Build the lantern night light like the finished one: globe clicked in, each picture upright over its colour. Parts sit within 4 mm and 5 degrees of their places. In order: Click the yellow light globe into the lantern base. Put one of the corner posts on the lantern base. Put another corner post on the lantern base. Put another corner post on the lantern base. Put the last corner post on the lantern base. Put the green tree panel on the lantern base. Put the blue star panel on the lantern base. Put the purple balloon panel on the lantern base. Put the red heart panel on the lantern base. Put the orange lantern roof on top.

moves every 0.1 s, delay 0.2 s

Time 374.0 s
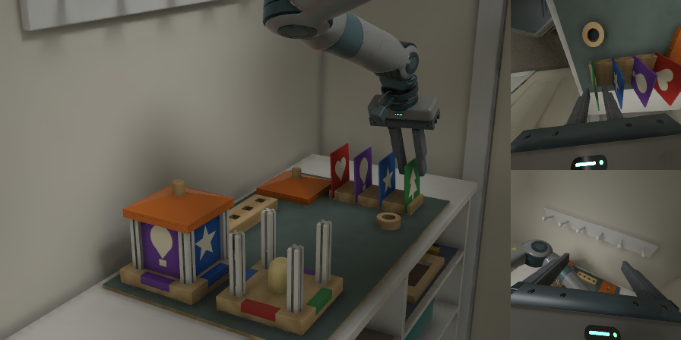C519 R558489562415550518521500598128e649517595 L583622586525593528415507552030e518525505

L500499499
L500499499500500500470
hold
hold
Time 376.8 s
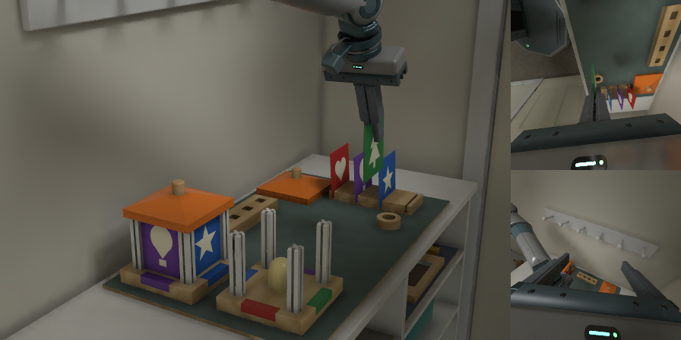C519 R558489562415550518521500598128e649517595 L551587535522592531414503551002e475497457

L468491443e486486430
L468492442500500501500
L468494443500500501500
L468497443
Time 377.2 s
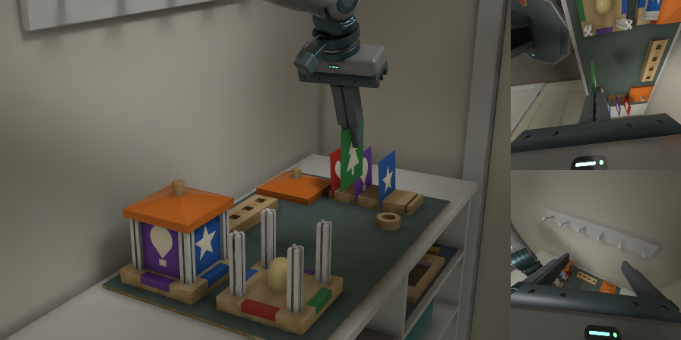C519 R558489562415550518521500598128e649517595 L540583517521592532414502551002e470493438

L468501444500499501500
L473506451
L480513463
L488516477499500501500
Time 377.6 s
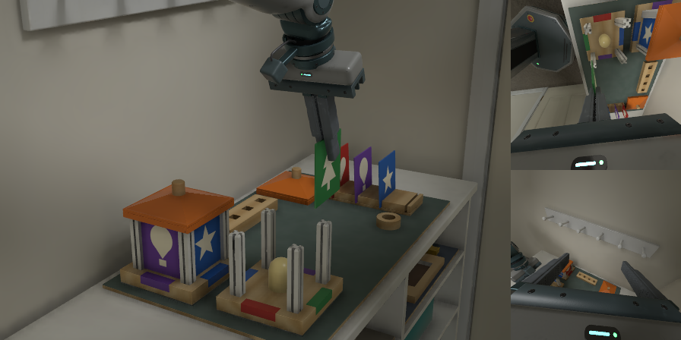C519 R557489561415550518521500598128e649517595 L527582496520592533414501550002e470491408

L495514490
L499509497
hold
hold
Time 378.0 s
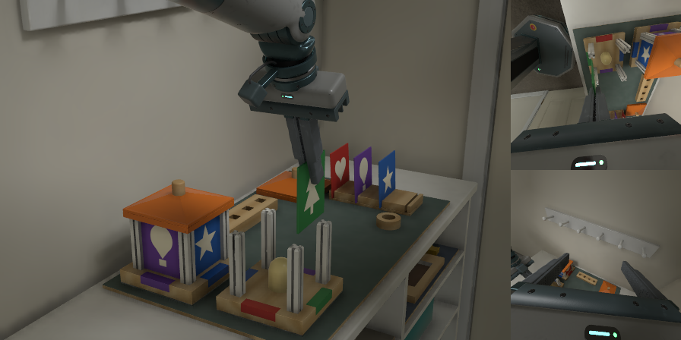C519 R557489561415550518521500598128e649517595 L521588486519593532413500550002e473492395

hold
hold
hold
hold
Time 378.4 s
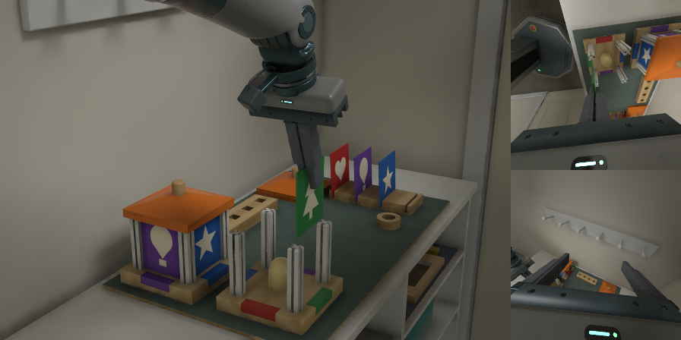C519 R557489561415550518521500598128e649517595 L521589485519593532413500550002e473492395

hold
L503499502
hold
hold
hold
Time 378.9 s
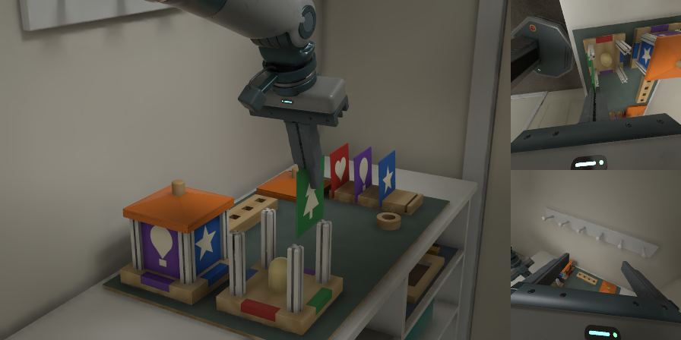C519 R557489561415550518521500598128e649517595 L522589486519593532413500550002e473492395

hold
L502500500
L502503500
L502505500e498499506
L501506499
L501505500
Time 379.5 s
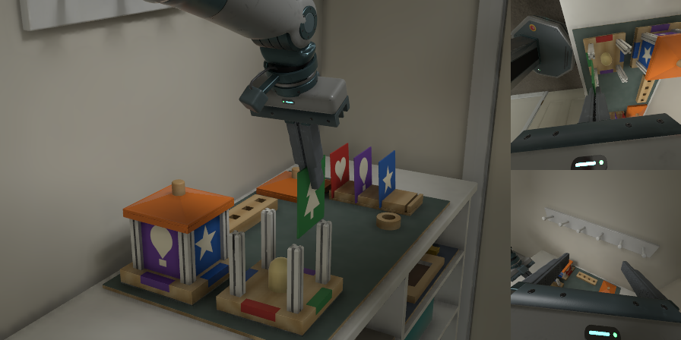C519 R557489561415550518521500598128e649517595 L522589486519593532413500550002e472493396

L501505499
L502505499
L501506499
L501504500
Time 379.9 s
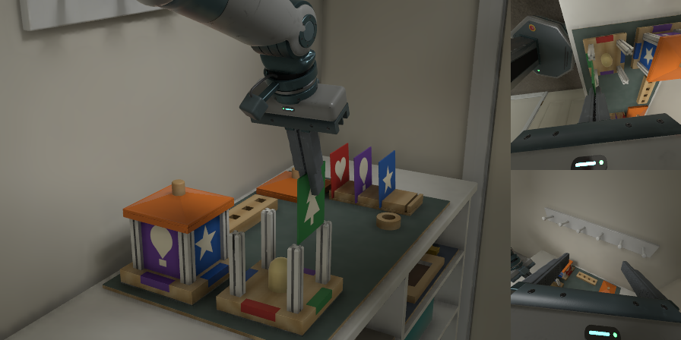C519 R557489561415550518521500598128e649517595 L522591486519593532413500550002e472493397

L501502500
hold
hold
L502505500
